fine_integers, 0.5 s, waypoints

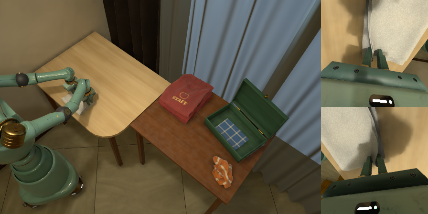R 558 -71 23, -4 0 -100, 100 0 -4, 16. L 545 87 22, -4 0 -100, -100 0 4, 16. Base. Camera 92 -1134 1615, 41 34 -84, 66 -75 2
55751,-7137,2263,-22016,-22010,364,1622,54521,8717,2167,22016,-22036,-408,1610,0,0,0

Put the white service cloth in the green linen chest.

59189,-7138,2524,-22899,-22892,-1688,2315,57852,8759,2361,22907,-22875,1585,2302,-17,1,0
